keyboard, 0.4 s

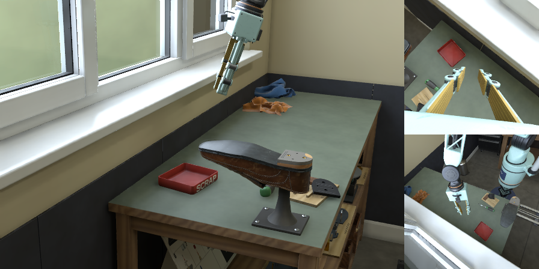R 73 374 1678, -30 95 -4, -15 0 99, 44. Base. Camera 1429, 1 31 95, 100 -2 0

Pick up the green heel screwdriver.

B 91 -96 11.4
